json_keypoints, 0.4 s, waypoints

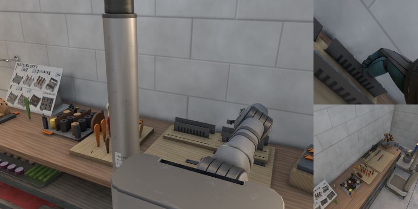R 764 15 76, 27 1 -96, 96 3 27, 0, tips 13 32 104, 18 44 105, 4 43 105. Base. Camera -409 -69 657, 84 40 -38, 43 -90 1
{"arm": {"points": [731.5, 13.5, 191.6, 754.3, 14.3, 73.4, 773.5, 15.0, 78.8], "thumb": [12.8, 32.4, 103.6], "index": [17.9, 43.6, 105.0], "middle": [4.0, 43.5, 105.0]}, "base": [0.0, 0.0, 0.000]}

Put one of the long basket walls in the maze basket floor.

{"arm": {"points": [731.8, 14.0, 199.2, 754.4, 14.8, 80.9, 774.0, 15.5, 86.4], "thumb": [13.7, 44.4, 99.1], "index": [17.1, 36.1, 101.8], "middle": [4.1, 39.7, 103.0]}, "base": [0.0, -0.5, 0.000]}
